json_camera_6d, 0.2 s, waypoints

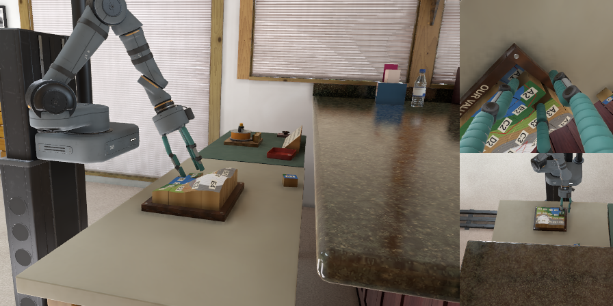R -114 50 1104, 41 91 11, 22 -22 95, 60. Base. Camera 361, 4 -97 -23
{"arm": {"position": [-0.114, 0.050, 1.104], "rotation": [-0.884, 0.366, 0.290, 0.223, -0.216, 0.951], "gripper": 0.060}, "base": [0.000, 0.000, 0.000]}

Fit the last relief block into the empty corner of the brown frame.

{"arm": {"position": [-0.107, 0.049, 1.103], "rotation": [-0.871, 0.391, 0.296, 0.224, -0.220, 0.950], "gripper": 0.060}, "base": [0.000, 0.000, 0.000]}
